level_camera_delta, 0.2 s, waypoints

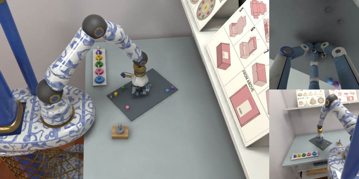R 29 1196 1005, 0 100 0, 69 0 72, 7, tips 0 -12 146, 9 5 146, -11 6 146. Base. Camera 1220, 0 76 65, 100 0 0

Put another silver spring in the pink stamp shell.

R494490504500498500493t500506497i493496496m508496496 B500500500
